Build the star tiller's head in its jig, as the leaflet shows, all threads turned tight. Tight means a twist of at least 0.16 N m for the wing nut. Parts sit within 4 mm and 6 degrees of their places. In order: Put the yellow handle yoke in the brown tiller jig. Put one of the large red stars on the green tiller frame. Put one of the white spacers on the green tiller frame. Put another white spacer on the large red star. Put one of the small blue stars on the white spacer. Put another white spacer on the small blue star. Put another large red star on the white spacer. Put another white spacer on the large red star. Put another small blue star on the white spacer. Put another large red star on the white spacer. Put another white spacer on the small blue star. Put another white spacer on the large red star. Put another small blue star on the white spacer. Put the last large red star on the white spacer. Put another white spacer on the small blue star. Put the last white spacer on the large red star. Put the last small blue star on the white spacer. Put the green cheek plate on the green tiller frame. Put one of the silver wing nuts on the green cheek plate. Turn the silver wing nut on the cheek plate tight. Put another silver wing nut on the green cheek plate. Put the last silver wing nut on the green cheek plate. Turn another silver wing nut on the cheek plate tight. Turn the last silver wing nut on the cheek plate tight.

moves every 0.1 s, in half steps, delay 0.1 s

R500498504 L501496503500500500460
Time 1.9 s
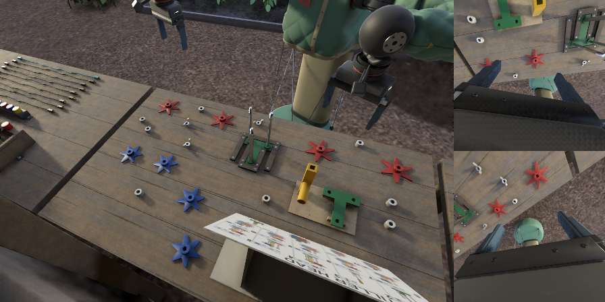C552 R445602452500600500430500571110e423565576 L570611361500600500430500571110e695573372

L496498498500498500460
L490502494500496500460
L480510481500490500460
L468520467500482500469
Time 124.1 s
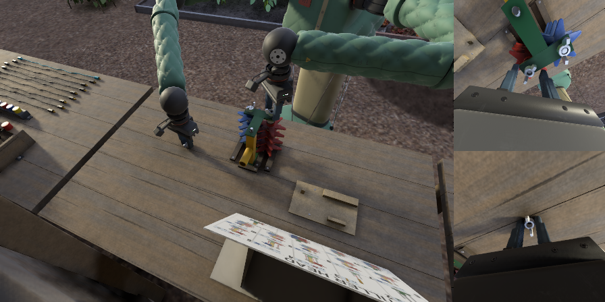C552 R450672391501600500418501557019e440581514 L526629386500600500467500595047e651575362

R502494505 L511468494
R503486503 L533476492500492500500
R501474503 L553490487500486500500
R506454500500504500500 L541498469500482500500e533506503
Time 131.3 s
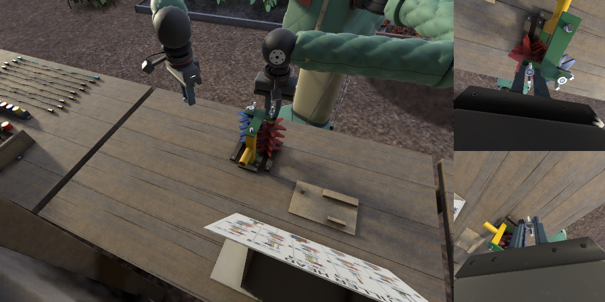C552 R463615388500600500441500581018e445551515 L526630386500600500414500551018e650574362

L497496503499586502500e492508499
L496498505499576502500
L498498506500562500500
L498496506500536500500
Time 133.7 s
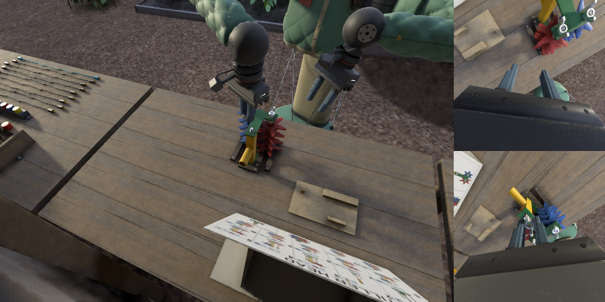C552 R507619370500600500441500581018e464551490 L558619382466593486459499591046e700580374

R513510499 L506496502
R506510502
R501504503e513508484
hold
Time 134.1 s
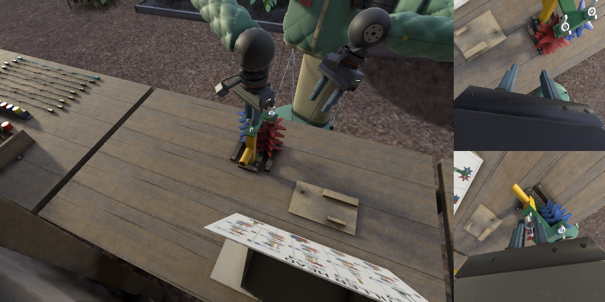C552 R509622370500600500441500581018e465552489 L559619382465593485459499591046e702580375

hold
hold
R500506504
R500514504
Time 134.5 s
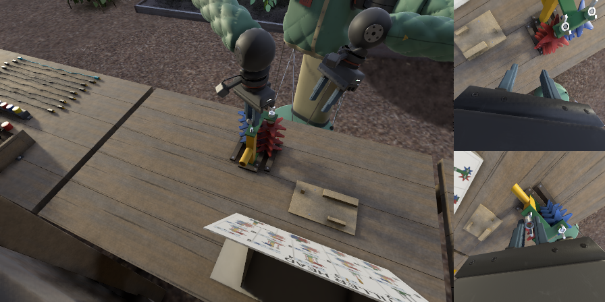C552 R509622370500600500441500581018e465552489 L559619382465593485459499591046e702580375

R500520504
R500520504
R500518504
R501514503
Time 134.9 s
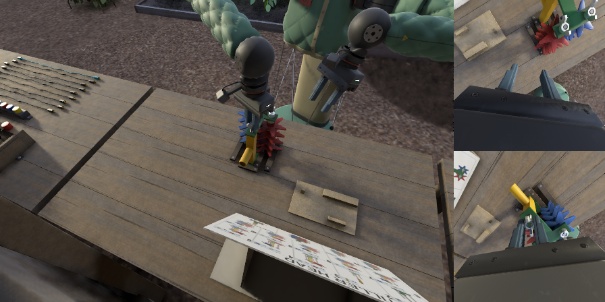C552 R509627370500600500441500581018e464554488 L559619382465593485459499591046e702580375

R501510503
R500510504500506500500
R500508504501546498500
R501500503501588498500
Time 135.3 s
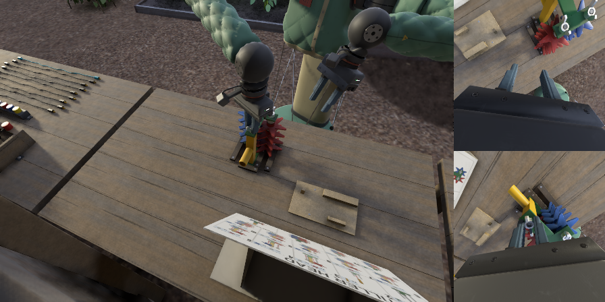C552 R509629370500600500453500588018e465555488 L559619382465593485459499591046e702580375

R501500503500608500500e519490486
R501500503500604500500
R501500503500564500500 L501498503
hold
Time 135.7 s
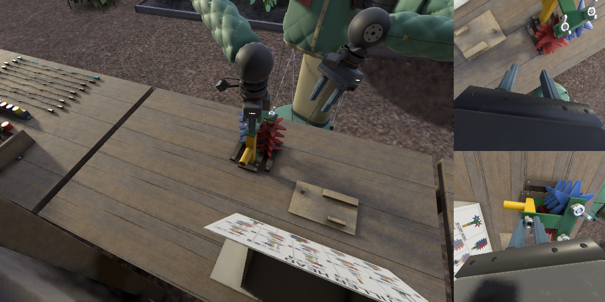C552 R509629370500600500518500598018e466551488 L559619382465593485459499591046e702580375

hold
hold
R501498503500500500528
hold
hold
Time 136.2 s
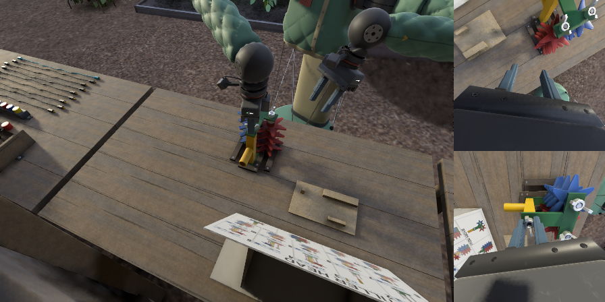C552 R509629370500600500520500598026e466550488 L559619382465593485459499591046e702580375

R501494503
R502480496
R506472490
R525478476500492500500
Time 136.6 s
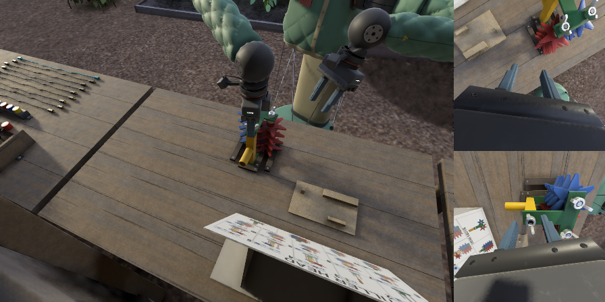C552 R510626368500600500519500598046e468550487 L559619382465593485459499591046e702580375

R539492464500482500500e549522449
R522498457500478500500e548528451
R491498458498478499500e536534459
R470498473498478499500
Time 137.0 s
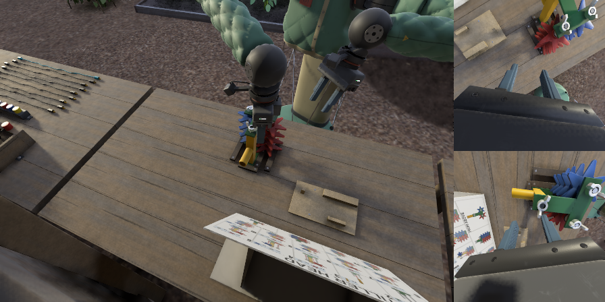C552 R514626359500600500505500600047e475552480 L559619382465593486459499591046e702580375

R458496492497478501500
R452496513499478502500
R453496530500478500500
R479496546500476500500
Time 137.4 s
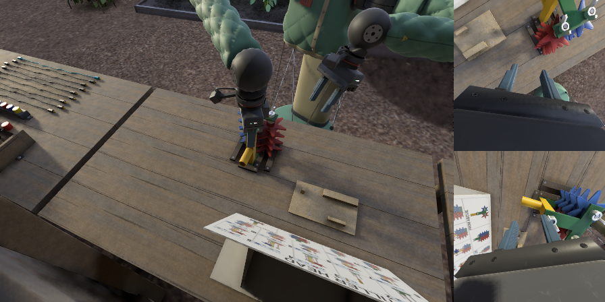C552 R505626360500600500488500599046e471554483 L559619382465593485459499591046e702580375

R509496551500478500500
R533498541500478500500
R544498529500478500500
R559498509500478500500
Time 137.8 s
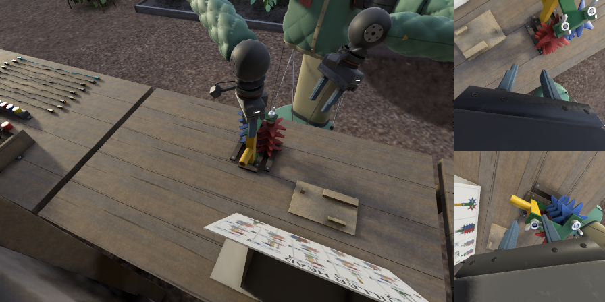C552 R509626368500600500471500596046e466553487 L559619382465593485459499591046e702580375

R564496492500478500500
R544496472500478500500
R514498460500478500500e545524454
R489498463500478500500
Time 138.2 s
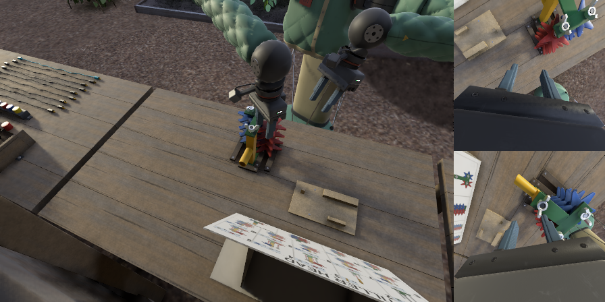C552 R518626363500600500456500590047e473554481 L559619382465593485459499591046e702580375

R472498473500478500500
R453498489498478499500
R444496505498478499500
R459496531500478500500
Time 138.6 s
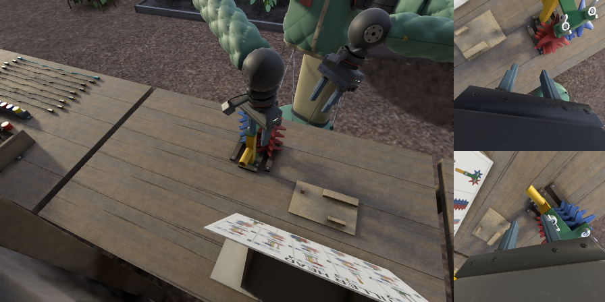C552 R510626359500600500441500581046e472557481 L559619382465593485459499591046e702580375

R486496550499478502500
R507496552499478502500
R527496546500478500500
R548498535500478500500
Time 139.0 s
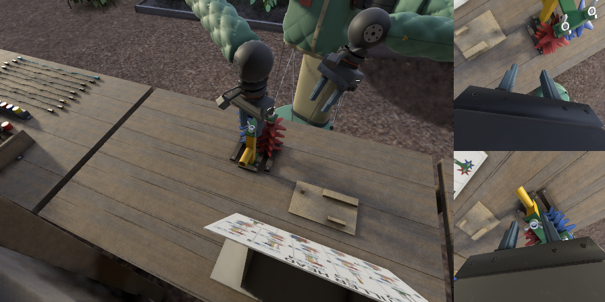C552 R510626369500600499428500570046e465556487 L559619382465593485459499591046e702580375

R560498522500478500500
R554496496500478500500e531512465
R534498471501478498500e542518455
R511498461501478498500
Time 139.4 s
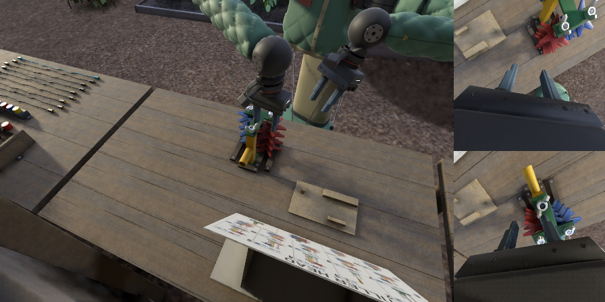C552 R521626368500600500418500557047e469556484 L559619382465593485459499591046e702580375

R488498465500480500500
R466496471500478500500
R452496480500478500500
R452498506497478501500
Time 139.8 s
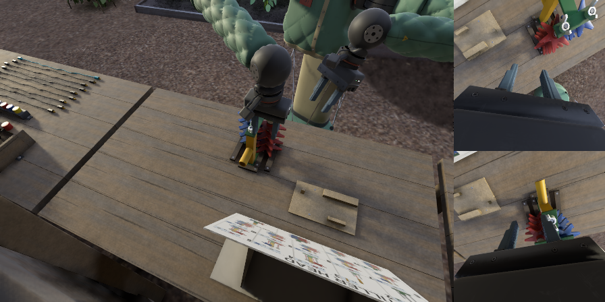C552 R515626361501600501410500543046e472559480 L559619382465593485459499591046e702580375

R464498535497478501500
R481496551500478500500
R503496555500478500500
R527496554500478500500
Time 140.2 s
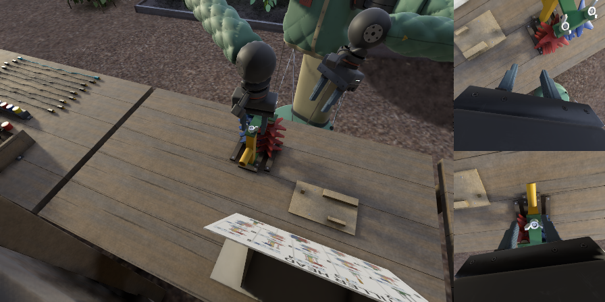C552 R511627369500600500404500527046e464559488 L559619382465593485459499591046e702580375

R542496550500478500500 L501496503
R550498520500478500500
R545498490500478500500e535508462
R531498472502478501500e541512458
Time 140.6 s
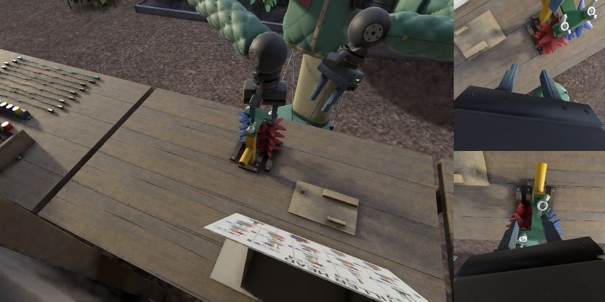C552 R520627374500600499401500510047e464558488 L559619382465593485459499591046e702580375

R513498464500478500500
R487498458500478500500
R469498459500478500500
R455498484498478499500
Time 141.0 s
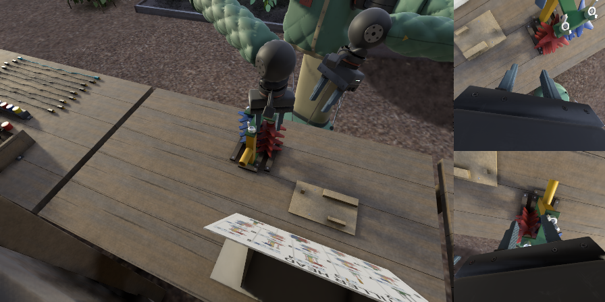C552 R519627365500600501400500494046e470561482 L559619382465593485459499591046e702580375

R451496514498480499500
R461496538498488499500
R478496549
R501496556
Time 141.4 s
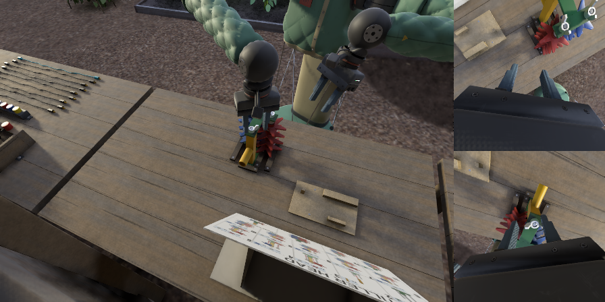C552 R511627370501600499401501484046e462561488 L559619382465593485459499591046e702580375

R515496554
R502498522
R482500486e517508479
R480506470502500501500e525514469
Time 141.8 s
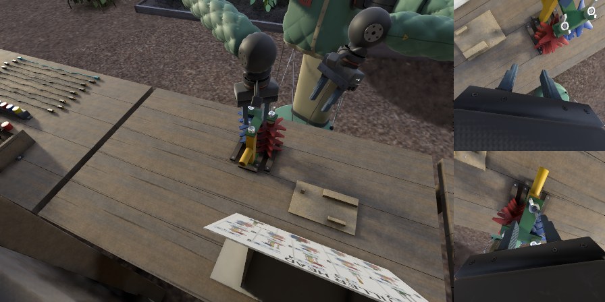C552 R510627375500600500401500484046e460560491 L559619382465593485459499591046e702580375

R491508470
R498510484
R499506497
R501502503
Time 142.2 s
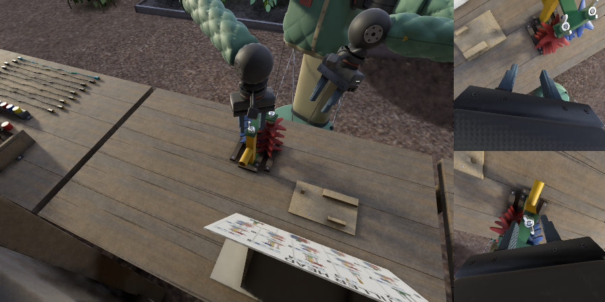C552 R509630370500600500401500484046e462562488 L559619382465593486459499591046e702580375

hold
R501498503
hold
R499498502500500500460
R501498503498500499460
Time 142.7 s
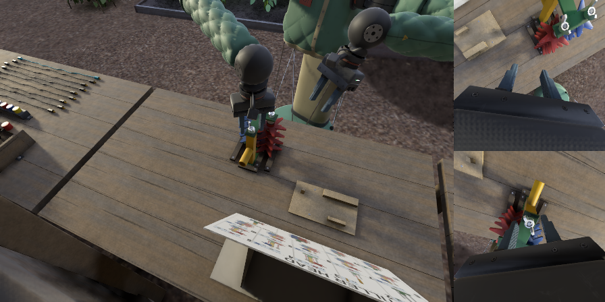C552 R509630370500600500401500484046e463562488 L559619382465593485459499591046e702580375

R502498505498500499460
R500496504500500500476
R500496504500506500500
R500496504500536500500
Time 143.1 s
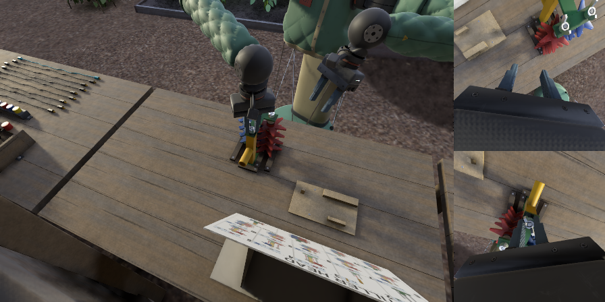C552 R509630370500600500401500485018e462562488 L559619382465593485459499591046e702580375

R500496504500570500500
R500496504500586500500
R500496504500588500500e517492485
R500496504500588500500
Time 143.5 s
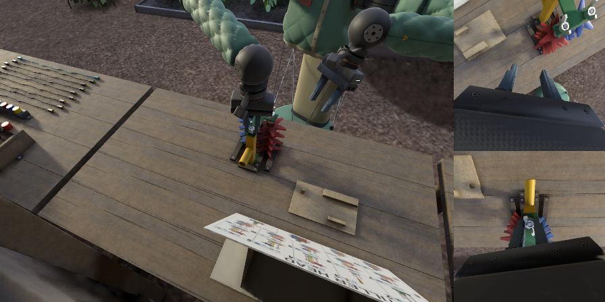C552 R509630370500600499406500535018e463559488 L559619382465593485459499591046e702580375

R500496504500588500500
R500496504500588500500
R500496504500586500500e517492485
R501496503500574500500
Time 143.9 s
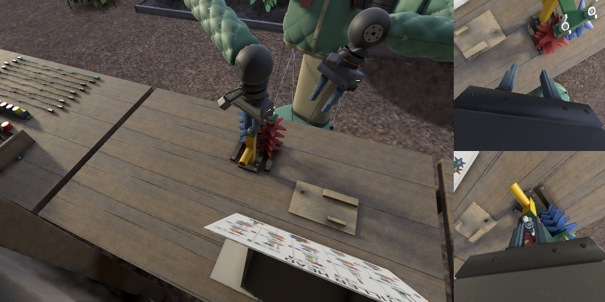C552 R509630370500600500447500585018e464556488 L559619382465593485459499591046e702580375

R499496502500560500500
R498496504500534500500
R498496504
hold
